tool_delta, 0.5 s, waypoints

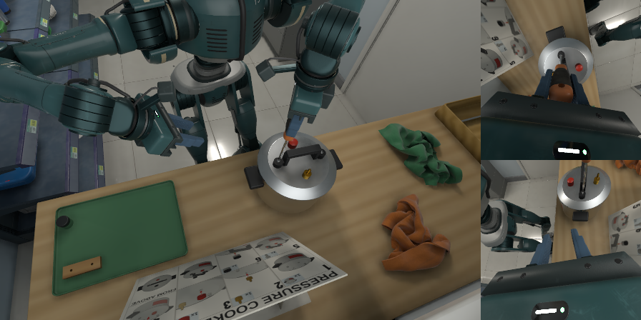R -73 424 317, 60 71 37, 52 1 -85, 39. L 144 404 339, 0 100 0, 26 0 97, 33. Base. Camera 1552, 6 86 51, 100 -7 0

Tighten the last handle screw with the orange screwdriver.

R500500500500500500500 L500502508500500514468 B500500500
